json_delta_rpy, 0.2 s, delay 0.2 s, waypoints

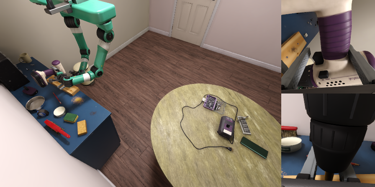R 416 -91 139, 100 -1 0, -1 -100 0, 29. L 382 -101 293, -4 -99 -15, -31 -13 94, 80. Base. Camera 612 966 1017, -50 -37 -78, -58 81 -2

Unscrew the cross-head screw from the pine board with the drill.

{"right": {"position": {"x": -30.6, "y": 0.7, "z": -18.1}, "rotation": {"roll": -0.2, "pitch": 0.8, "yaw": -0.1}}, "left": {"position": {"x": -5.1, "y": -0.1, "z": -10.9}, "rotation": {"roll": 0.9, "pitch": -0.4, "yaw": -0.2}}, "base": {"forward": -0.2, "left": 0.0, "turn_left": 0.0}}
